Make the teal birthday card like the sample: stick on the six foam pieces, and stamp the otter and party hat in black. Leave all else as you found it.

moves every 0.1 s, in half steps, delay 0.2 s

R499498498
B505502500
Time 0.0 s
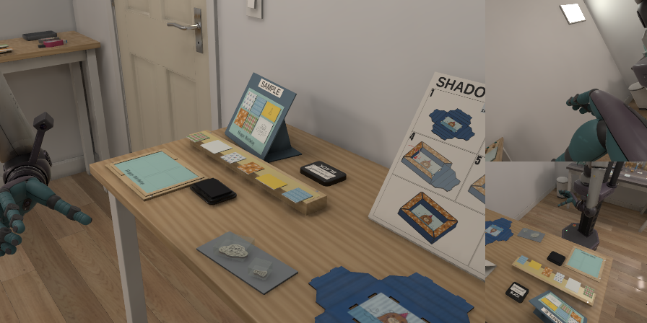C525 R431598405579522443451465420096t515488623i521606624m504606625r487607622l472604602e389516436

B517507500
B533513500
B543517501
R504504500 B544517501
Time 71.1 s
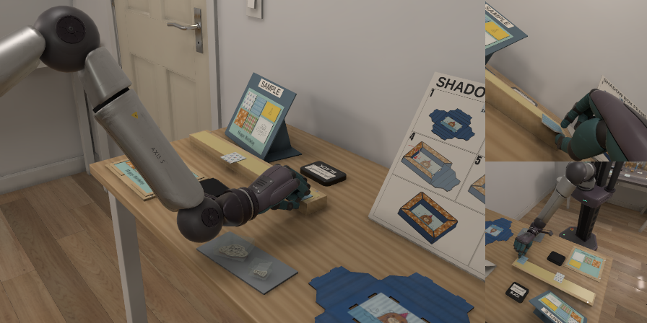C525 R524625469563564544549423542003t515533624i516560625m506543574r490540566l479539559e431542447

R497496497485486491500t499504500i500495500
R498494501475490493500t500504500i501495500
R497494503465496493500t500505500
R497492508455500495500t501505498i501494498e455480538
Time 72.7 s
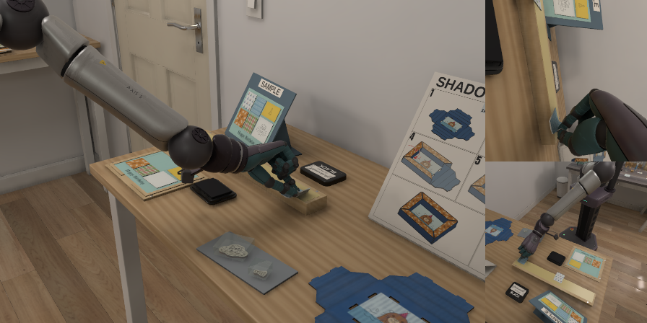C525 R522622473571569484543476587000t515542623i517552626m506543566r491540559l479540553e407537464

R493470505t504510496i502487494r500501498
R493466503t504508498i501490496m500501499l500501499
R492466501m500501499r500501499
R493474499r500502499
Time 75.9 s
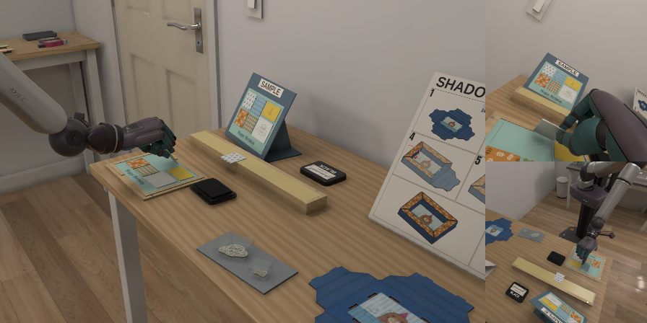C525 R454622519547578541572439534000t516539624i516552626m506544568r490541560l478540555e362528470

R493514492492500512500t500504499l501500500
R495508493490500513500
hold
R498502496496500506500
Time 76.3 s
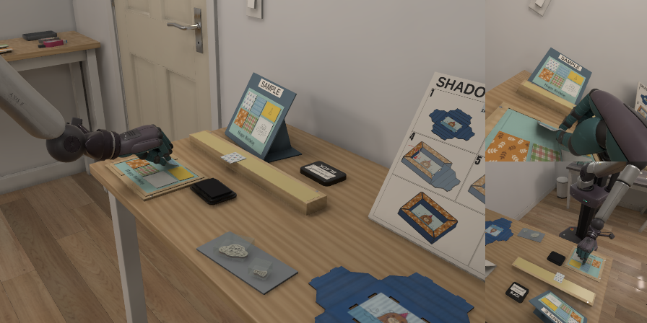C525 R453626518545580540574442535000t516539624i516552626m506544568r490541560l478540555e362530470

hold
R499498498
hold
hold
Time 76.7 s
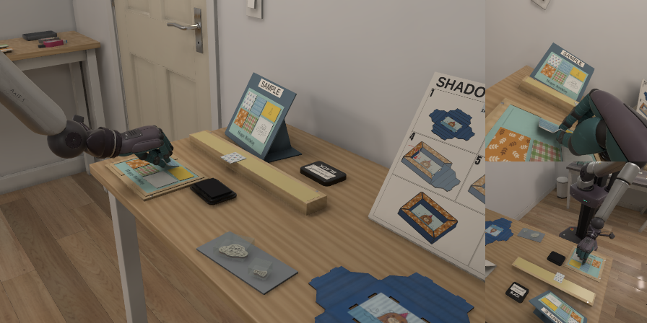C525 R452627518541583537576446537000t515539624i516552626m506544568r490541560l479540555e363528469

R501498497500492500500
R501500497498484501500
R504502498492484512500
R504506500486490523500
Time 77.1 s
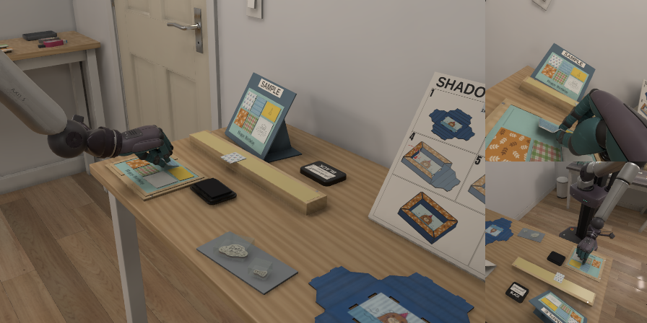C525 R452627518541584537576447537000t515539624i516552626m506544568r490541560l479540555e364527469

R504508500479496532500
R504508500476498536500
R505504502474500537500
R505502502472500537500t500503499
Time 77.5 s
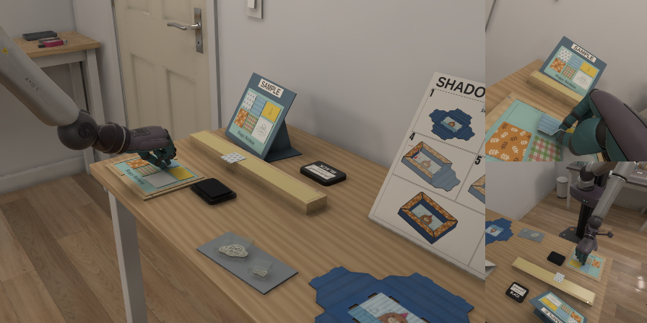C525 R453628518527591532579460546000t515539624i516552626m506544568r490541560l479540555e371522466

R505502502472500537500i501495498
R505504502472500537500i501494498
R505506502474500537500t500502499
R505506502476500536500t500504499i501493498
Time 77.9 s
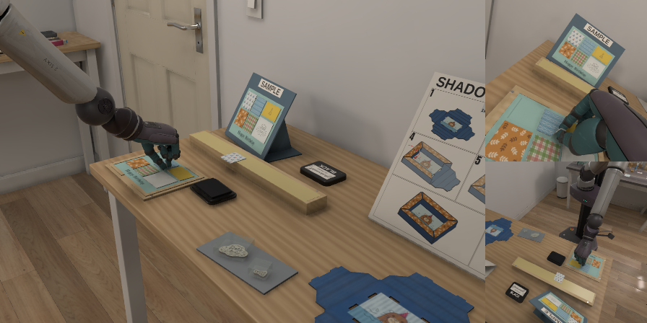C525 R453629518508598518585484551000t515540624i516553626m506544568r490541560l479540555e380516460

R502506499483500526500t500506498m500500499r500501499l500501499
Rt500508498m500500498
R496508495t500509497i501493497m500500497r499501498l500501498
Rm500500497r499501498l500501498
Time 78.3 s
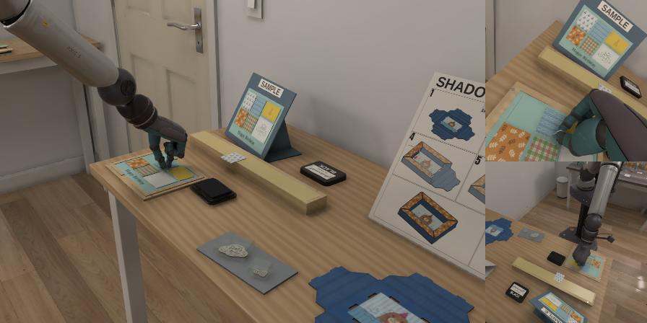C525 R454629519490599506586505551000t515539624i517551626m506544567r490542560l479540554e390514456

Rr500501498
Rm500501498r500501498l500501498
Rt500504499i501496499m500501500r500500499l500500499
R496510495t500499500i500499500m500500501r500499501l500499501
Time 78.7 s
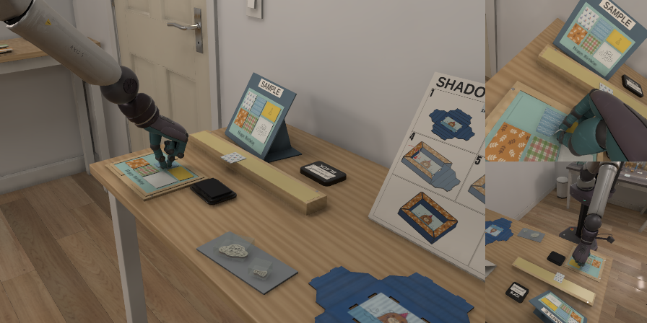C525 R454629519489599505586507551000t515540624i517552625m506544564r490543557l478542552e391514456

R496512495t500498500i500502500l500499501
Rt500496500i499505500r500500501
Rt500490500i498513500m500499503r500500502l501500502
Rt500489500i498515500m500499505r500499504l501499504
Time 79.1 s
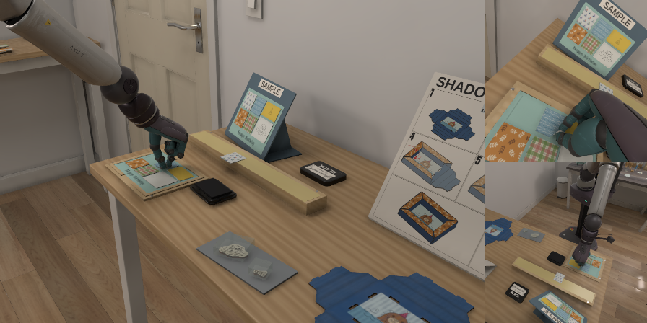C525 R454629519489599505586507551000t515537624i517552625m506545565r490542558l478541552e391514456

R496508495t500489499i498517500m500501504r500499504l500499503
R496504495498500501500t500490500i497518502m500501504r500500504
R491500493491500499500i497519503m500500502r500500503l500500502
R480496489479498496500t500495501i498514504m500499505r500499504l501499504
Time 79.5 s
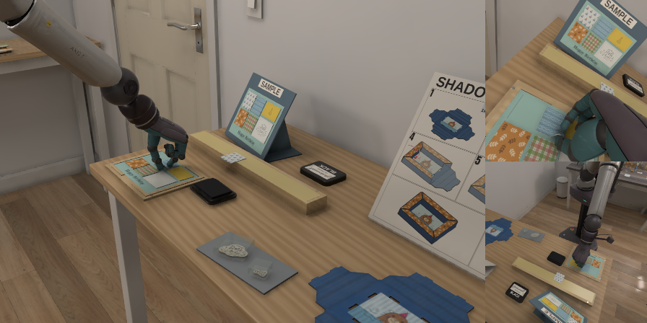C525 R454630519489599505586507551005t515531623i517556621m507544569r490541562l478540556e392514456

R473498487468498491500t501509499i500502502m500499503r500499502l501499503
R468500485461498488500t502521496i502488498m500500499r500500499l501500499
R468504485465500488500t502527492i503477493m500500497r500500497
R475504491475500493500t502520493m500500497r500500497
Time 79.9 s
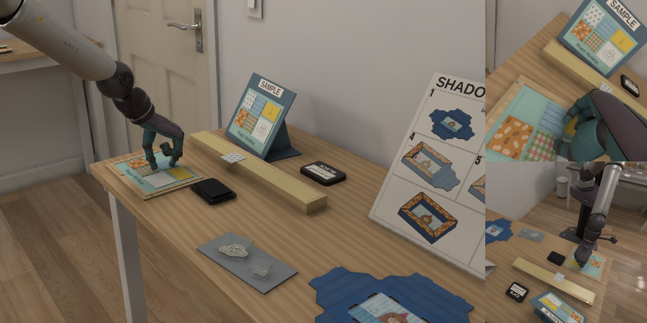C525 R451628517491599494585510551012t515529624i515568625m507544574r490540565l479539559e386515458

R484498504t501509496i502489496m500500497r500500497l501500498
R483496518t499485504i498510504m500500502r500500502l500500502
R479496528r500500502
R473498535m500500502r500501503
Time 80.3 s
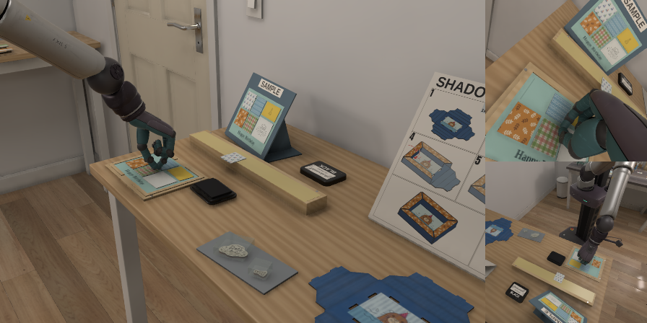C525 R448629515495598481586514549000t516544620i517555621m507544570r490541562l479540556e376519463

R482498535i499506502m499500502r500500502l500500502
R501500534t500498501i499506502
R518500518i499507502
R526500505i499510502m500500501
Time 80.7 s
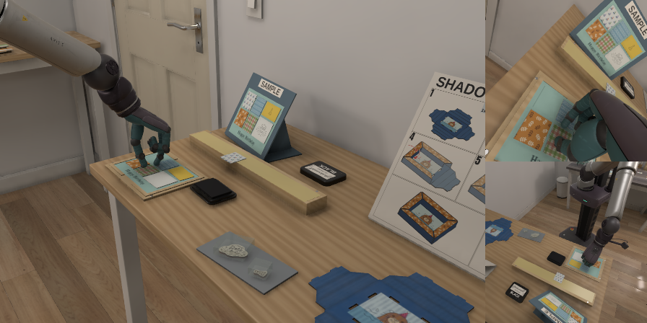C525 R444628520495598480586514550007t515530624i516560624m507544572r490541565l479539559e373521465

R529504475i499509501
R530502462
R532502467i498510502
R535502486i498509502
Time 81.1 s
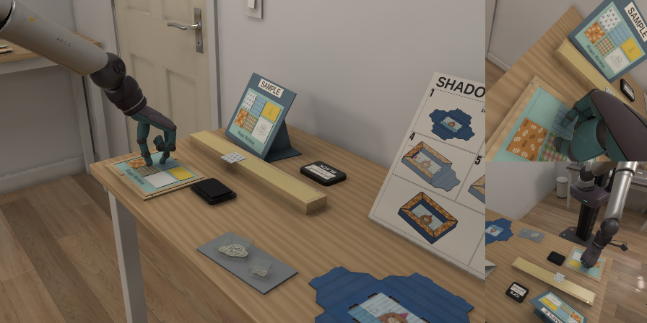C525 R448628521495598480586514550009t515529625i516561624m506544574r490540566l479539560e376522466

R525504507
R505504524
R486504534
R475504538
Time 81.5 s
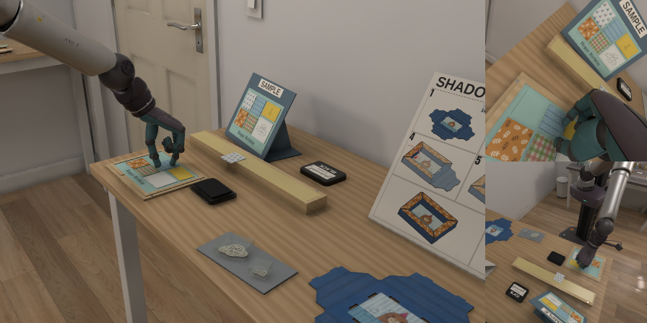C525 R453628520495598480586514549010t515529625i515563625m506544574r490540566l479539560e380521465

R474500532
R480490519
R490486506
R496486500i500501500
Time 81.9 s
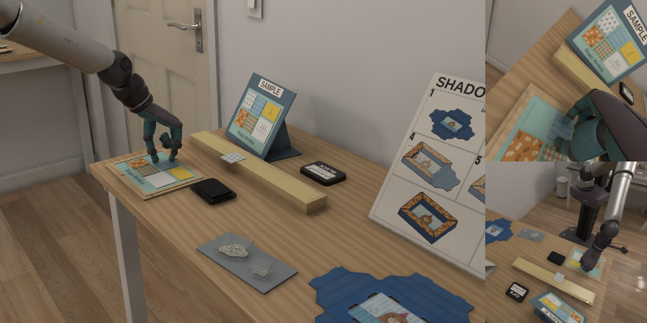C525 R451628525496598480586514549012t515529625i514568626m506544574r490540566l479539560e378524467

Ri501496499
Ri501494499
hold
hold
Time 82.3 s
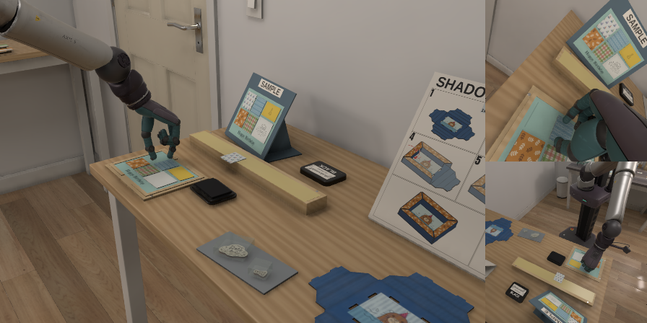C525 R449626526495598480586514549013t515529625i515569626m506544574r490540566l479539560e377523466

R504484494508498493500
R511470489515498483500
R520462481522496474500
R529466475528494467500
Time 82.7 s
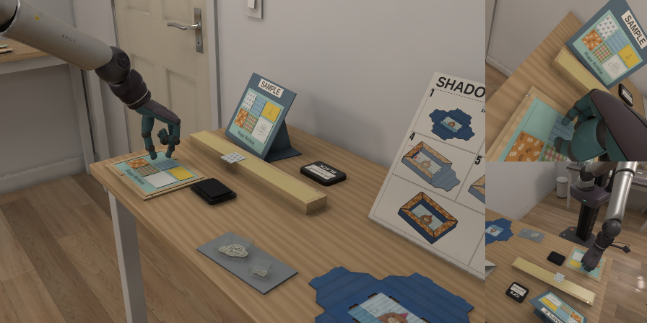C525 R450625526497598482586512550010t515529625i515565626m506544574r490540566l479539560e377523466

R535476470529494466500
R538484467531494464500
R539488464531494464500
R541490464531494464500
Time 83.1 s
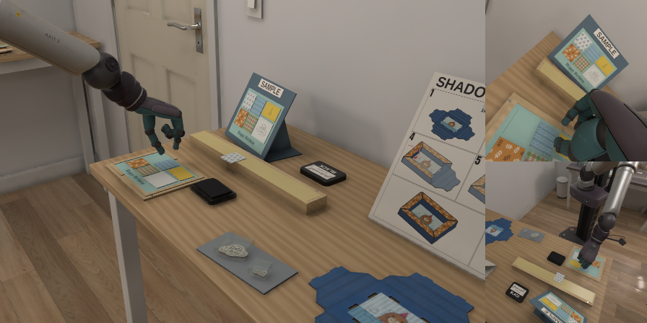C525 R456620523515599497584489553010t515529625i515565626m506544574r490540566l479539560e370519464

R542490466531494464500
R542490466531494464500
R542492466531492464500
R544492465532492463500e476594542
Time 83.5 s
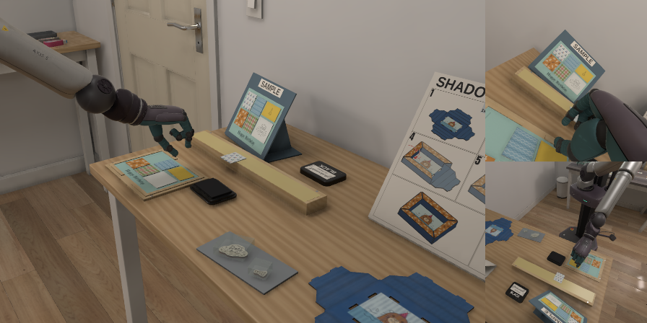C525 R462619519531594512579467552010t515529625i515565626m506544574r490540566l479539560e363525467

R549496467532492463500
R558500468532494463500
R573510472529494465500
R586522478526496468500
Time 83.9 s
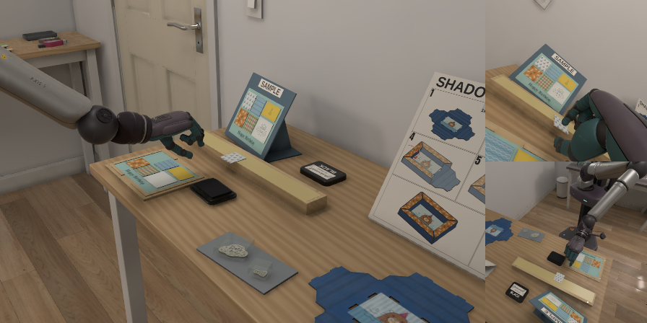C525 R471618514550580532566441546010t515529625i515565626m506544574r490540566l479539560e359538474

R584536494519496477500
R573544509514498486500
R555538519e550568506
R541526522
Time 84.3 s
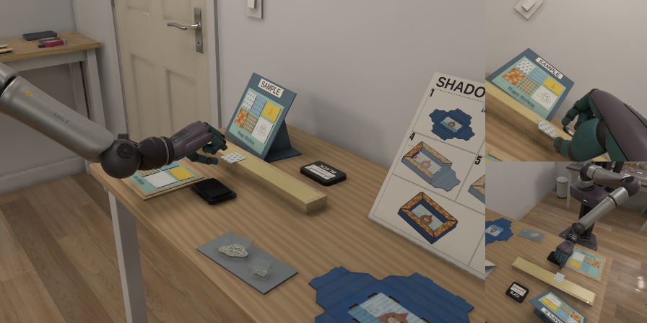C525 R485621512561566543554425539010t515529625i515565626m506544574r490540566l479539560e366557479

R525512514
R512502508
hold
hold
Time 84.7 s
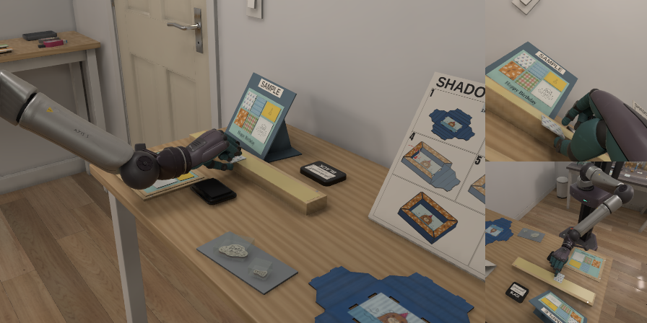C525 R492625515562564544552423537010t515529625i515565626m506544574r490540566l479539560e374565480

hold
R495498493497498499500t499505500i500494500
R494498491494494496500
R492496490491490495500t500505500i501494500
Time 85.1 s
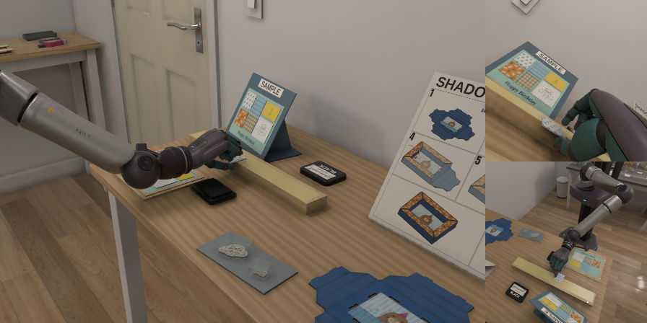C525 R492625516562564544552423537010t515529625i515565626m506544574r490540566l479539560e374565480

R493496492491488493500t501505500i501494500
R493496494488488492500t501505500i501494500
R493496494487488490500t500505500i500494500
R496496495487486490500t500505500i501495500
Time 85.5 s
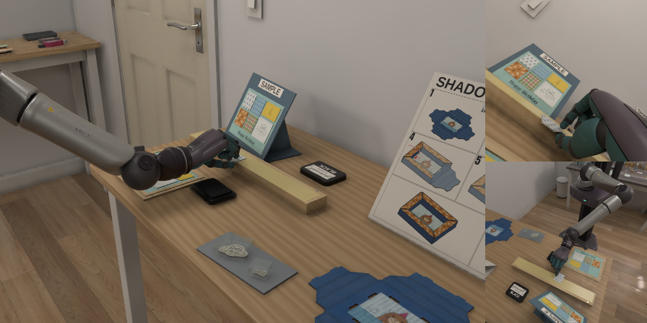C525 R491625515562564544549424542001t515535625i516558626m506544574r490540566l479539560e374566480

R496496495485486491500t499505499i500496499
R497494499475490491500t501508497i502490497m500500499r500500499l500500499
R497492503465496493500t501517493i503481492m500500497r500500497l500500497
R497490508454500493500t502523489i505474487l501500497e472478501
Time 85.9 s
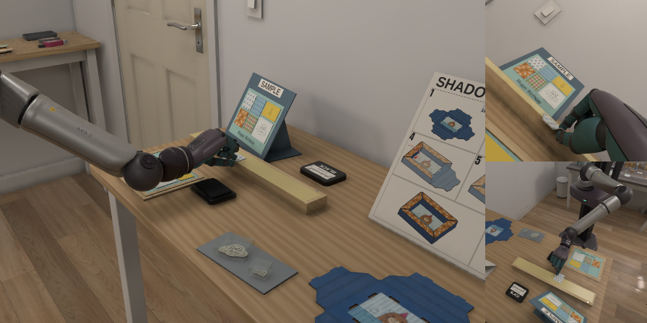C525 R491625514562565544540425553000t515539625i516554626m506544574r490540566l479539560e375567480

R494490511450504494500t502522490m500500497r500500497
R492492512450504494500t502522490i504474487m500500497r500500497l501501498
R490492513450506494500m500500497l500500498
R491492515450508494500i505474488m500500497r500500497l500500498
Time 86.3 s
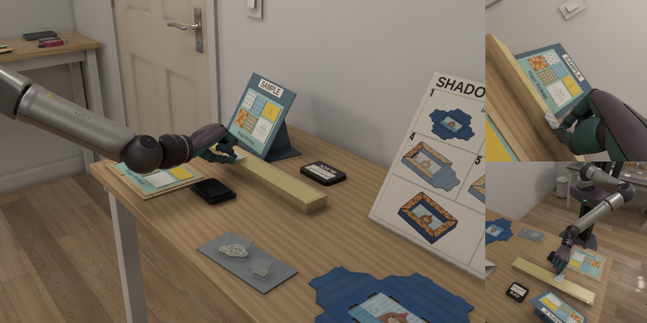C525 R491624515565570530538437567000t516542624i517553626m506544571r490540563l479539557e371564480

R490494517449510493500m500500497r500500497l500500498
R489494520449510493500
R487496521451512492500i505474487m500500497r500501497l500501498
R487492521457512494500
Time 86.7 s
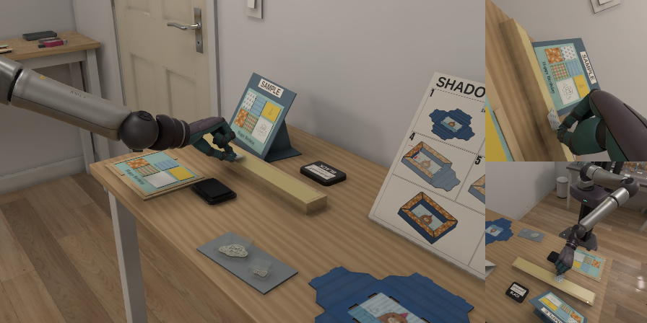C525 R490623516568573504540459582000t515542624i516552626m506544567r491540559l479540554e368559479

R487488521466510497500
R487480516478506498500m500501498r499501499l500501499
R489474511
R491470506496502500500
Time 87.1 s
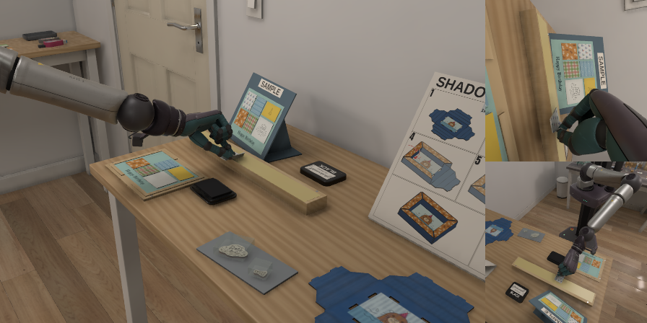C525 R490623518570569484544476587000t515541624i517552626m506544565r491541557l479541552e366554479

R493468505i505475488r500501499
R493466505
R490466502
R494474500
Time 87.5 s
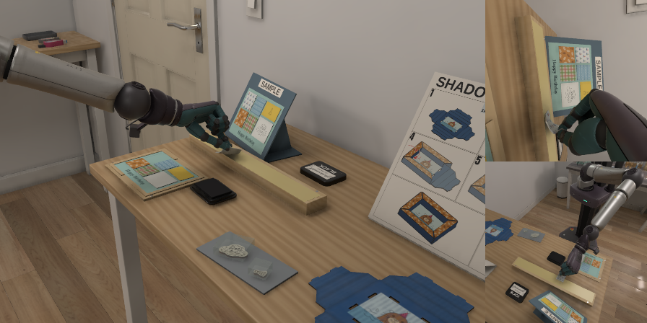C525 R488618520570568480545480587000t514542624i517552626m506545563r490542556l478542551e366548478

hold
hold
hold
Rt505522491
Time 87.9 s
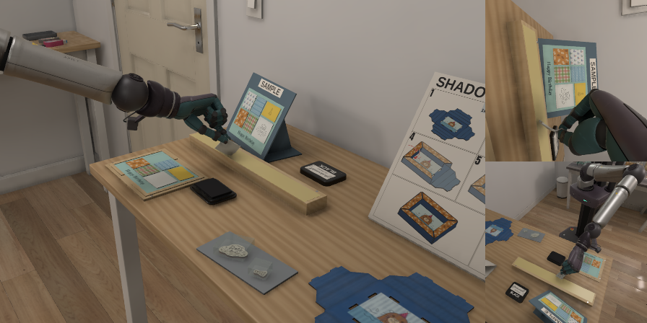C525 R487614520570568480545480587000t514542624i517552626m506545563r490543556l478542551e366544476

hold
R492496497505500502500t505517493i504479491
R484494498512502504500t505515494i504482492
R471492499523506508500t505512496i503484494
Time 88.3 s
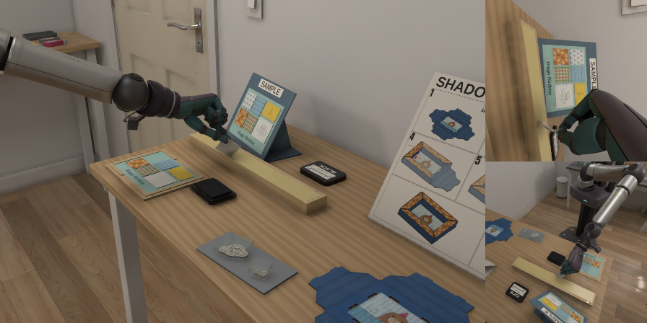C525 R487614521570568480545480587000t514542624i517552626m506545563r490543556l478542551e366544476

R461492499532508511500t504511496i502486494
R452492500538508513500t504510496i502487495
R449494501542508513500t503510497i501488496
R446496505543510515500i502489496
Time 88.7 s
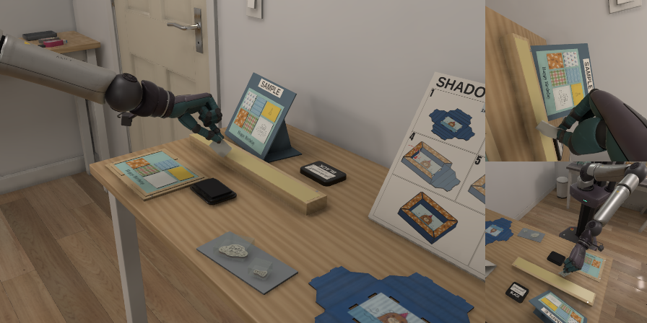C525 R484614521567572485548473584000t515541624i517552626m506545563r490543556l478542551e363543476

R445502507543510515500t504509497
R443506508543510515500
R443508508543510515500i502490496
R442508511543510515500e442530496
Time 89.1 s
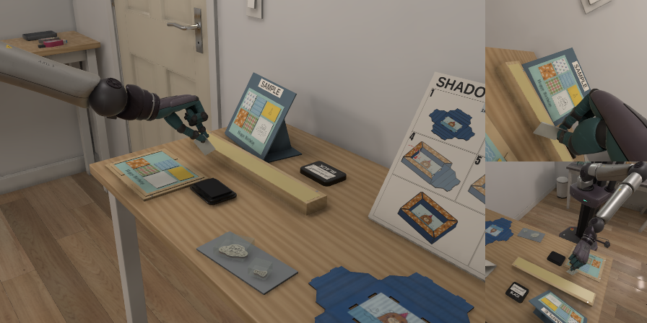C525 R474614523560580502555457571000t515540624i517552626m506545563r490543556l478542551e355544475

R442508511543510515500t504508498
R442512511540508514500
R439514510540508514500
R439518510538508513500
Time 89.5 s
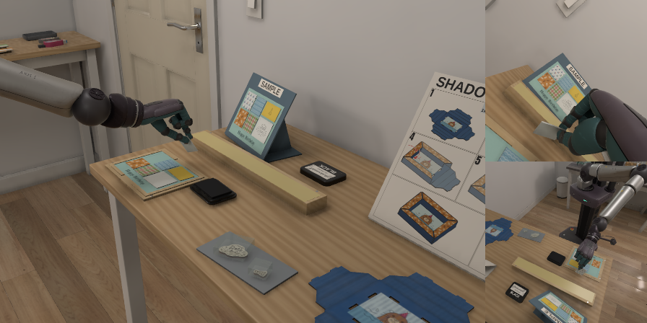C525 R464615525553582519563446556000t515540624i517552626m506545563r490543556l478542551e346548475

R437520510535508512500
R441522509530506509500
R445522509525506507500
R458524502517504506500
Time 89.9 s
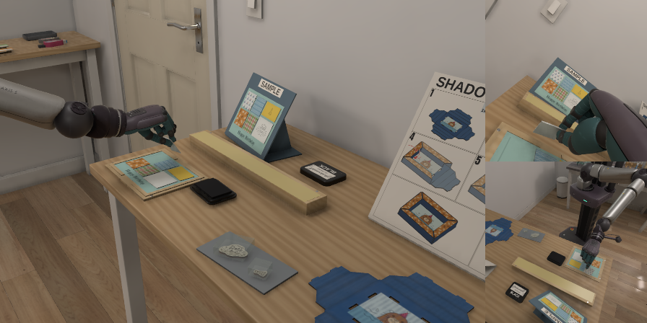C525 R454618528549581534569441541000t516540624i517552626m506545563r490543556l478542551e337554473

R469528498512502502500
R480528493504500500500
R485526491498500505500
R491518493494500511500
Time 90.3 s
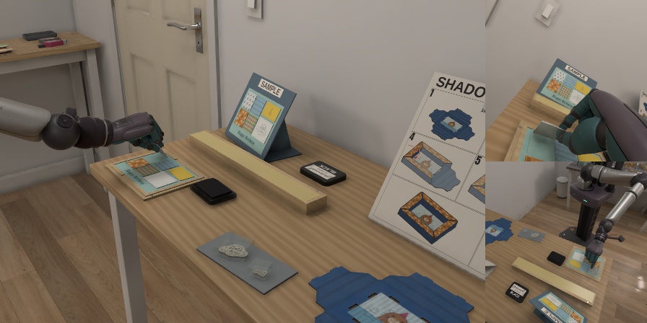C525 R447623529547578541572439534000t516540624i517552626m506545563r490543556l478542551e329562471

R495512493491500515500
R496508495490500513500
hold
R497500499
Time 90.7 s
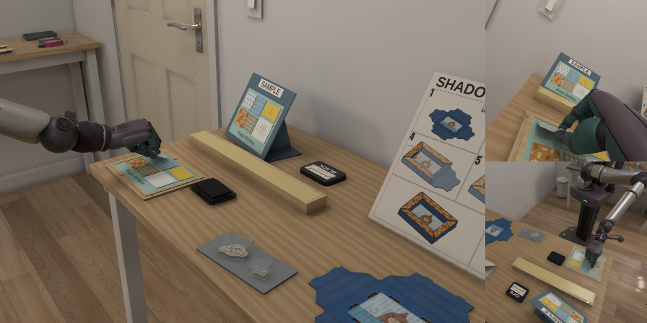C525 R445626528543582538575444535000t516540624i517552626m506545563r490543556l478542551e330560471

hold
hold
R504498498500494500500
R506500498499488503500
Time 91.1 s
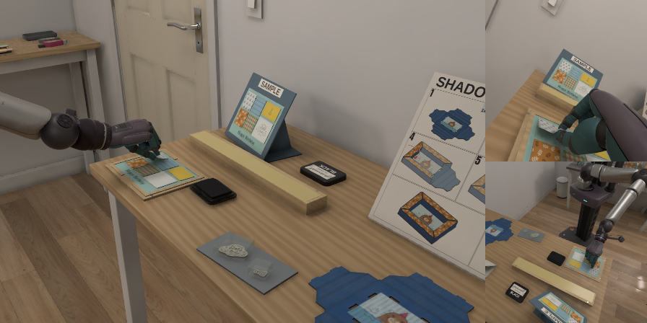C525 R445627528541584536576447537000t516540624i517552626m506545563r490543556l478542551e332555471

R507504497492488512500
R506506500484492524500
R504506500479498532500
R503506503476500536500
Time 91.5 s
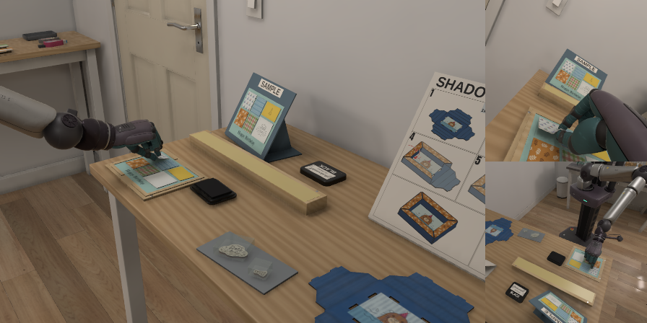C525 R446627528537586536576450542000t516540624i517552626m506545563r490543556l478542551e336550472

R505502502474500537500
R506502504474498537500
R506502504474498537500
R506504504474500537500
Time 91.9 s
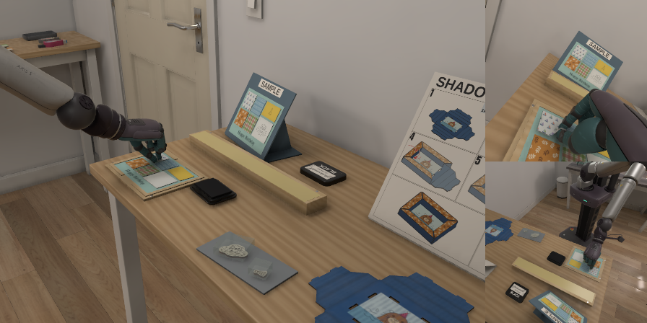C525 R446629528521594525583469547000t516541624i517553626m506545563r490543556l478542551e354531470

R506506504475500538500
R505506502474500537500
R503508501481500527500
hold
